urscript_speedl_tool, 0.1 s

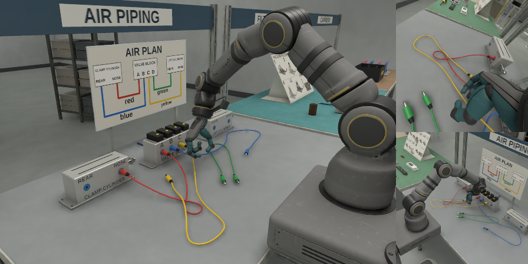R 22 383 820, 39 91 -11, -84 31 -45, 10, tips 15 24 90, 15 55 91, 5 36 62. Base. Camera 450, 0 35 94, 100 -1 0

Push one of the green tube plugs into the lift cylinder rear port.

speedl(in_tool([0.023, -0.057, 0.108, -0.78, 0.10, 0.40]), a=5)
rq_move(224)
set_thumb([0.000, 0.000, 0.000])
set_index([0.000, 0.000, 0.000])
set_middle([0.000, 0.000, 0.000])
set_base([0.000, 0.000, 0.00])
